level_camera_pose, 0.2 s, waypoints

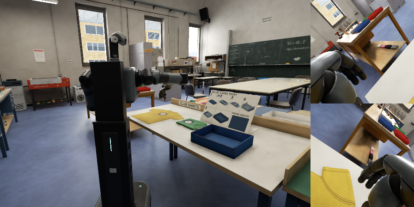R 72 339 1774, -6 100 6, -50 -9 86, 62, tips 17 4 124, 27 82 125, 6 82 125, -16 82 121. L -260 338 1623, -9 95 29, 25 30 -92, 56, tips 17 -9 124, 27 -81 125, 6 -82 125, -16 -82 121. Base. Camera 1292, -1 22 98, 100 2 0
R518585693494600506450491586062t500500500i500500500m500500500r500500500 L435584656491595529525530408056t500500500i500500500m500500500r500500500 B500500500

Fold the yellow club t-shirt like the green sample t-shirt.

R520589696495600505449493586050t500511500i500497500m500497500r500497500 L438589654491596526528527408054t500502500i500502500m500502500r500504500
